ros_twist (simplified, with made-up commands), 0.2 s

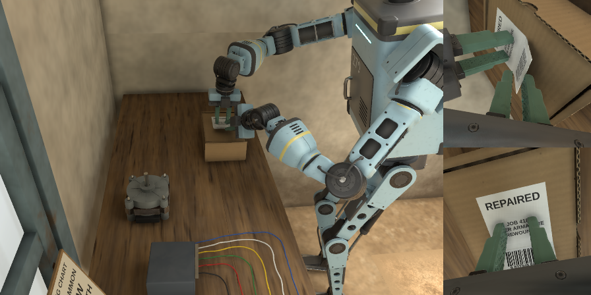R 537 -35 91, 4 0 -100, -99 -15 -4, 28. L 511 35 114, 52 -63 -58, -9 63 -77, 13. Base. Camera 509 1149 812, 2 -81 -58, -100 -4 3

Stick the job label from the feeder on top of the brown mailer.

right_twist: {linear: {x: -0.001, y: 0.003, z: 0.023}, angular: {x: 0.00, y: 0.00, z: 0.00}}
right_gripper: {position: 0.028}
left_twist: {linear: {x: -0.087, y: 0.108, z: 0.104}, angular: {x: 0.00, y: 0.00, z: 0.00}}
left_gripper: {position: 0.035}
cmd_vel: {linear: {x: 0.000, y: 0.000}, angular: {z: 0.00}}
